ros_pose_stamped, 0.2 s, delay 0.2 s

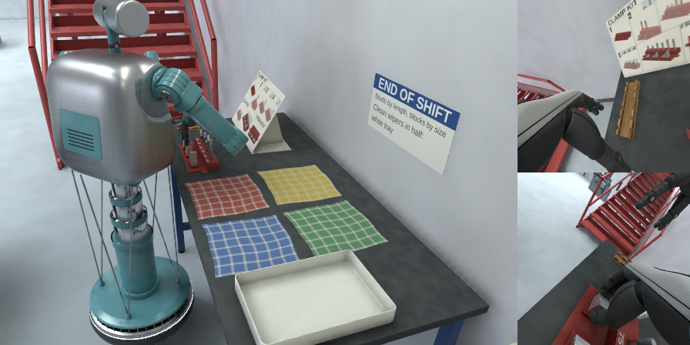R 369 -36 39, -4 2 -100, 72 69 -2, 25, tips 14 25 124, 21 65 125, 4 66 125. L 473 98 189, 0 0 -100, -100 0 0, 96, tips 15 12 123, 21 -106 124, 4 -106 125. Base. Camera -1008 -1069 834, 79 38 -49, 44 -90 2
right_pose: {position: {x: 0.3685, y: -0.0362, z: 0.0391}, orientation: {x: -0.392, y: -0.920, z: -0.002, w: 0.023}}
right_gripper: {position: 0.0251}
right_thumb: {thumb_x: 0.0142, thumb_y: 0.0254, thumb_z: 0.1242}
right_index: {index_x: 0.0210, index_y: 0.0649, index_z: 0.1252}
right_middle: {middle_x: 0.0039, middle_y: 0.0660, middle_z: 0.1250}
left_pose: {position: {x: 0.4734, y: 0.0984, z: 0.1892}, orientation: {x: 0.707, y: -0.707, z: 0.000, w: 0.000}}
left_gripper: {position: 0.0960}
left_thumb: {thumb_x: 0.0152, thumb_y: 0.0120, thumb_z: 0.1231}
left_index: {index_x: 0.0212, index_y: -0.1057, index_z: 0.1242}
left_middle: {middle_x: 0.0041, middle_y: -0.1062, middle_z: 0.1253}
base: {forward: 0.0000, left: 0.0000, turn_left: 0.000}

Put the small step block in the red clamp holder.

right_pose: {position: {x: 0.3684, y: -0.0366, z: 0.0367}, orientation: {x: -0.396, y: -0.918, z: 0.000, w: 0.028}}
right_gripper: {position: 0.0102}
right_thumb: {thumb_x: 0.0172, thumb_y: 0.0414, thumb_z: 0.1202}
right_index: {index_x: 0.0209, index_y: 0.0543, index_z: 0.1222}
right_middle: {middle_x: 0.0042, middle_y: 0.0614, middle_z: 0.1238}
left_pose: {position: {x: 0.4733, y: 0.0984, z: 0.1892}, orientation: {x: 0.707, y: -0.707, z: 0.000, w: 0.000}}
base: {forward: 0.0000, left: 0.0001, turn_left: 0.000}
